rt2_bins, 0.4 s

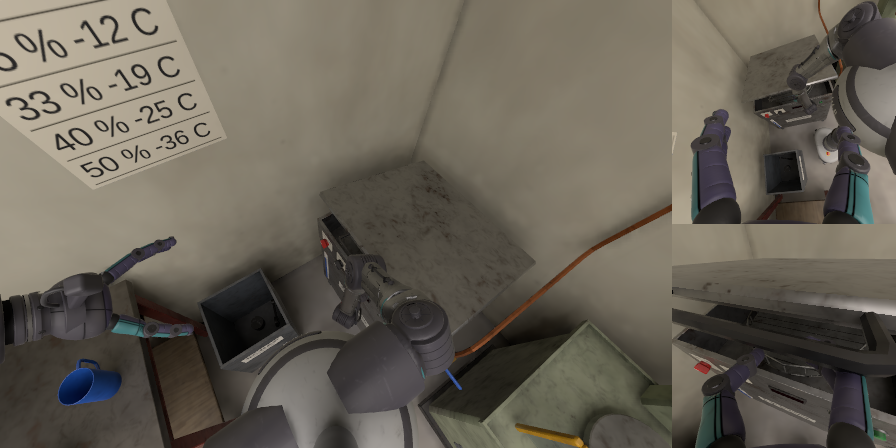R 234 -298 1047, 37 -84 -41, -92 -39 -2, 32, tips 0 -22 96, 8 21 97, -8 21 97. L 214 65 1645, 8 -73 -68, -93 19 -31, 83, tips 0 50 96, 8 -49 97, -8 -49 97. Camera 39 -38 1931, 44 -28 -86, -54 -84 0

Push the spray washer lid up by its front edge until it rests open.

0 81 118 114 134 127 110 151 128 128 128 128 128 128 128 128 128 128 128 128 128 128 128 0 128 128 128 128 128 128 128 128 128
